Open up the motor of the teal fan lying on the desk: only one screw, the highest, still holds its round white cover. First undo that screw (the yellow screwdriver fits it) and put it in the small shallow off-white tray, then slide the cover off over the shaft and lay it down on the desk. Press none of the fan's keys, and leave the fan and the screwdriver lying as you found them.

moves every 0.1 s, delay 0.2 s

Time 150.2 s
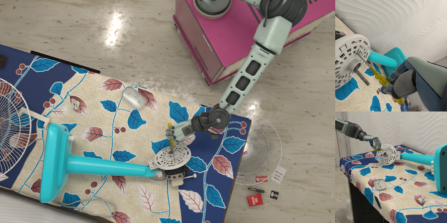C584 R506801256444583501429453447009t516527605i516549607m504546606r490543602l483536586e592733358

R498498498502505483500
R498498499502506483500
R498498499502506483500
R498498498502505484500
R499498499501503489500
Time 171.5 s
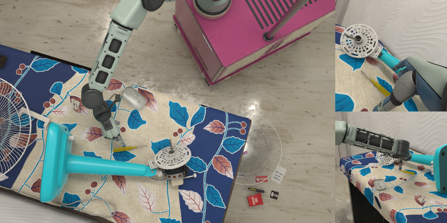C584 R455810257522594475532469411061t512490603i513589603m505537562r491533556l482532551e484745377

R527493496485480515500t500513488i501486488
R527492497485479515500t500510489i501490493
R527492496485479514500t501511493i501490498
R527492496484478514500t501510497i501489500
R527493496484478515500t501509499i501488500
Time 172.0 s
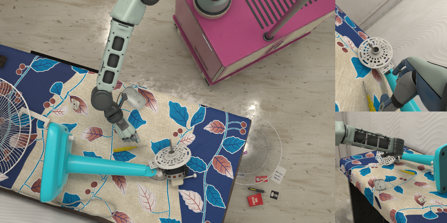C584 R468806254510589455570462440029t513510592i513566592m505537562r491533556l482532551e482745381

R526493496485479515500t501510500i501495500
R527493496485479515500t501507500i501495500
R527493496485479515500t501506500
R526493496485479515500t500499500i500497499e500503494
R525493495485479515500t500502497i501492496m500500499r500501498l500501498e501503493
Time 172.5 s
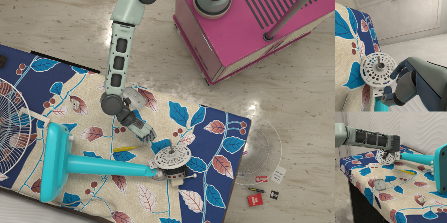C584 R481803252509576436594472480011t514523591i515555592m505537562r491533556l482532551e479747382

R525492495485479514500t500502500i500500499m500500501r500501500l500500499e500504493
R525493496485479514500t500505498i501495498m500500499r500501499l500500499
R526493495484479515500t500501501i499504502m500500501r500500501l500500501
R527495492484479515500e494513490
R525499490486481514500e487524488
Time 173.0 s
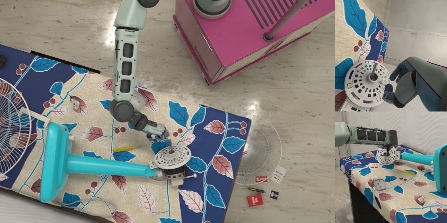C584 R497799249521556420596503527003t515527590i516549590m505537562r491534555l482533549e479749379

R519506486490486510500e486530484
R514512481494492506500e488532480
R510518479497496503500e490535479
R507519480e492534480
R504517482e497525482
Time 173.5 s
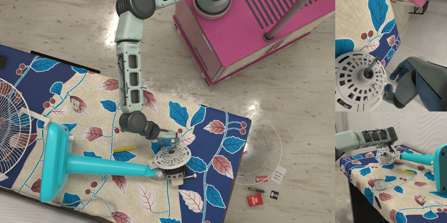C584 R507802241533545417583528548006t514527590i515553592m505537563r491534556l482533550e474762371

R504514485
R503507492
hold
hold
R500499501
